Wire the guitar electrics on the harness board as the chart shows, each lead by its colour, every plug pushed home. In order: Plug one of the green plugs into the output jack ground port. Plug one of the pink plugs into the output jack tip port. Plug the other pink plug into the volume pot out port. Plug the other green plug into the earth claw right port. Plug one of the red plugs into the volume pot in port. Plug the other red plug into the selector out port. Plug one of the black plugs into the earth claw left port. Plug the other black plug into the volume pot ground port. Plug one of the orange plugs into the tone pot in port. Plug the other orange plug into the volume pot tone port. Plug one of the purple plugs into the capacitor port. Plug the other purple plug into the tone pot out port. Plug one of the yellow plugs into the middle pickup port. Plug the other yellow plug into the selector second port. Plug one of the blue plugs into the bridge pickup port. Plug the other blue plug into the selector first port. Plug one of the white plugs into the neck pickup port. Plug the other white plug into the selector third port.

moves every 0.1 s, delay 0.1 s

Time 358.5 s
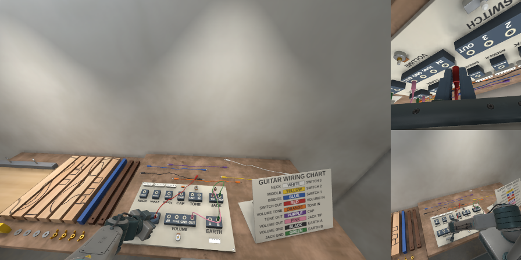C533 R456672321530580552417495556011e470563239

R528511526
R516506519
R507502509
hold
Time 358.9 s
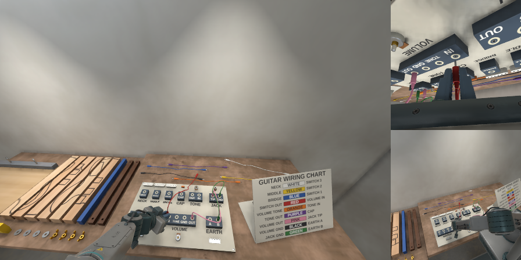C533 R467677329536577553417500555011e466567242

hold
R500500500
hold
hold
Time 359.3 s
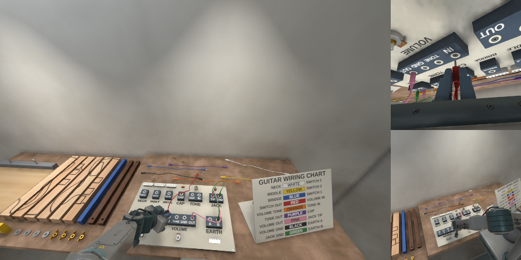C533 R467677330535577554416500555011e465567242

R499501500
R499503500
R499506500
R500507500
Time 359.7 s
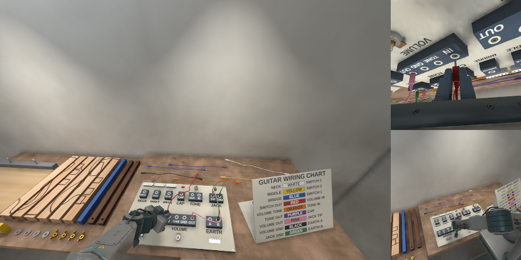C533 R467677330535577553416500555011e465568242

R500507500
R501508500
R501509500
R500510500499499501500
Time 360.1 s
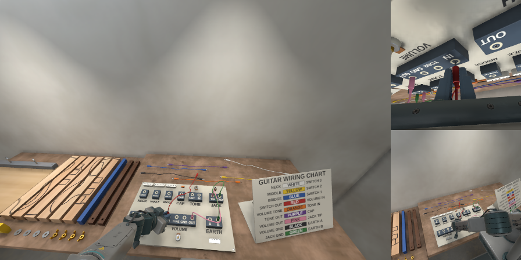C533 R467680330536577554417500555011e463570243

R501511501
R501513502
R502512503
hold
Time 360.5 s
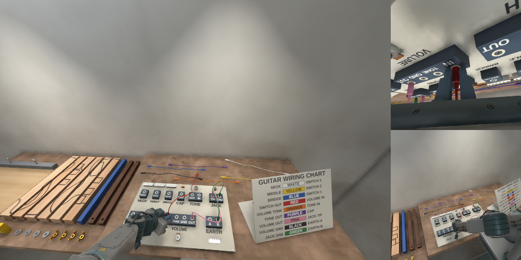C533 R467683330535577554416500555011e462572243

hold
R501505501499500501500
R500501500499500501510
R500500500
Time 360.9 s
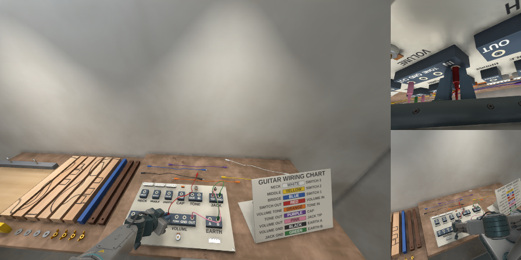C533 R467683330535576555416500554011e461573243

R500499500
R500499500500500500500
R499497498
R494486491e510487494
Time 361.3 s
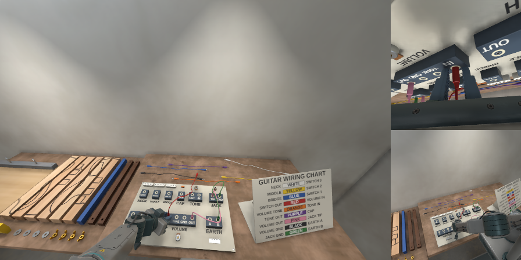C533 R467683330535577554416500555021e462572242

R489473483500499500500
R488466482498496498500
R491466487497493495500
R495470496495489491500
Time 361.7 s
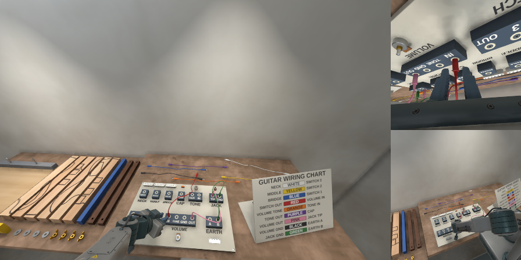C533 R464674325534577554415501552021e468565239

R499475501494486489500
R503479507493485488500
R505482511493485489500
R507484514493484489500
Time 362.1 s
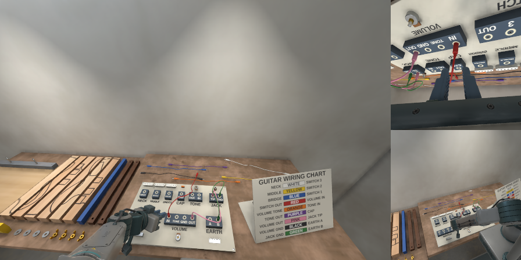C533 R463663325535576555408516536021e475556241

R508486515493484489500
R509488517493485488500
R510490518493485488500
R510492519493485488500
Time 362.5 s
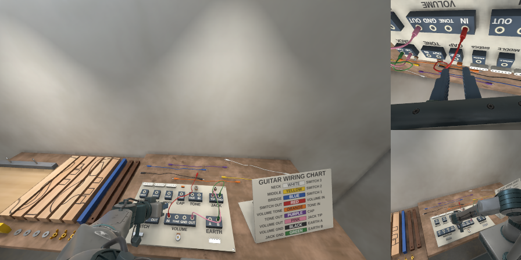C533 R466657331535576555407533513021e480551248

R510493518493485489500
R510494519493485489500
R510495519493484489500
R510496520493484489500
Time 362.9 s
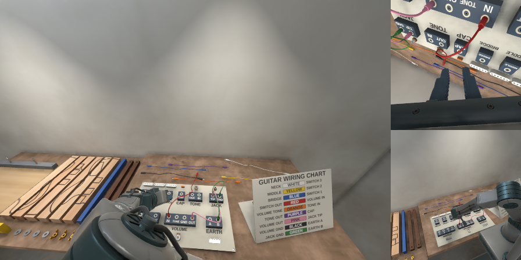C533 R470654338536576555413548490021e483548255

R511497520493485489500
R510499520493485489500
R511500520493485488500
R511500520493485488500
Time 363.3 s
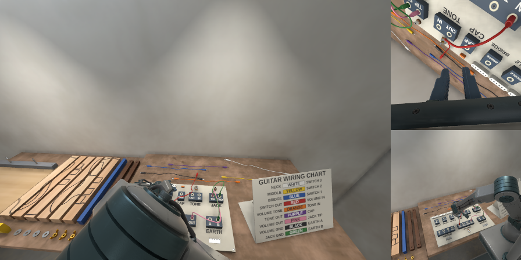C533 R474653346535576555426559467021e485546262

R511501520493485489500
R510502520493485489500
R510502520493485489500
R510502520493484488500
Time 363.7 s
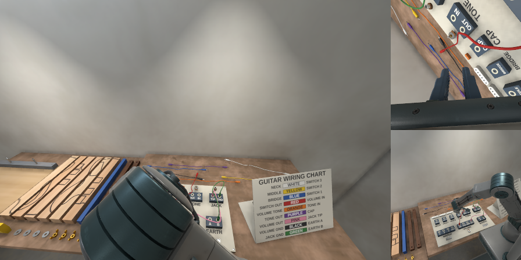C533 R478653354536575555445565447021e486546269

R511502520493484489500
R511502519493485489500
R510502519493485489500
R510502520493485488500
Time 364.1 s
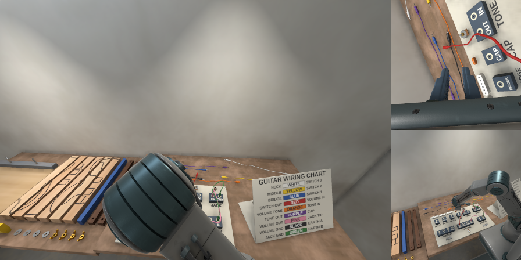C533 R482654362536575556469566431021e487547276

R510502520493485489500
R511503520493485489500
R511504519493485489500
R510505519493485488500
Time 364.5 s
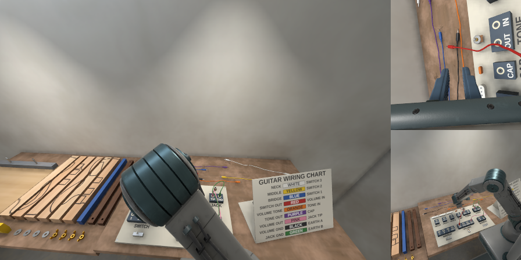C533 R486655370536575556495561421021e489548282

R509506519493485488500
R510508519493485489500
R510509518493485489500
R509510517493485489500
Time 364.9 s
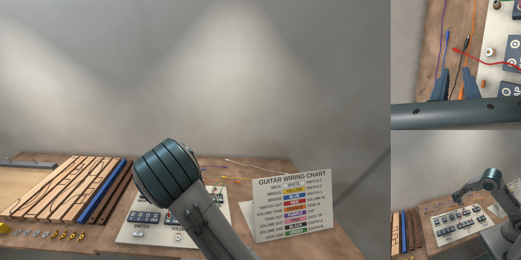C533 R490658378537574556521552417021e489550289

R508512516493485489500
R508514516493485489500
R509515515493485488500
R507516514493484488500
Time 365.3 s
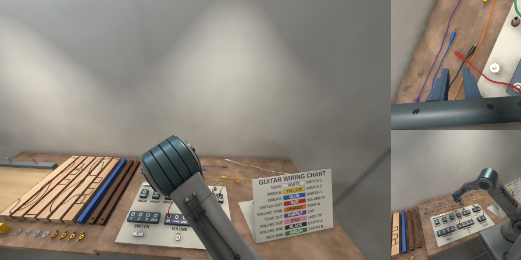C533 R493662385537574556546538420021e489554296

R507517512492484488500
R506518512492485489500
R506519511493485489500
R505519510493485489500
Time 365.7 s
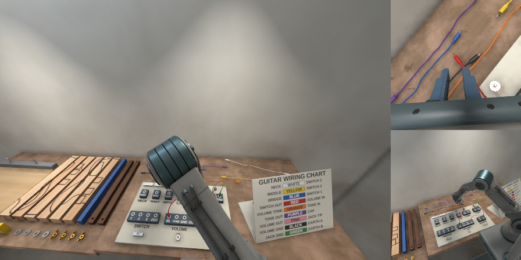C533 R496669390537574556567521429021e488558303

R505519509493486489500
R505521510494489491500
R506522510496492494500e489519511
R504516507498495497500e491514506
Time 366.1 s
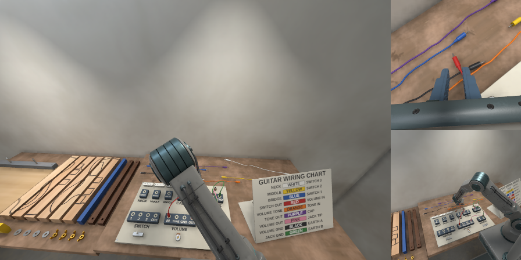C533 R498677394537574557581504442021e487564309

hold
hold
hold
hold
